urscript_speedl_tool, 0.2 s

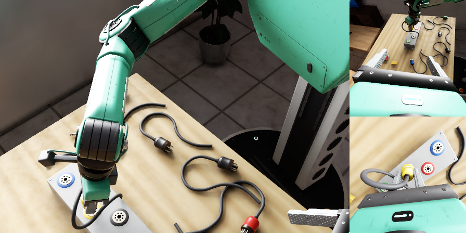R -186 784 416, -24 97 -6, -25 0 97, 31. L 150 546 224, -75 57 34, 56 27 78, 110. Camera 879, 0 77 64, 100 0 0

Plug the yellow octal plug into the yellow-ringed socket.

speedl(in_tool([-0.005, -0.003, 0.011, -0.06, 0.00, 0.25]), a=5) # right
rq_move(254) # right
speedl(in_tool([0.000, 0.000, 0.000, 0.00, 0.00, 0.00]), a=5) # left
rq_move(0) # left
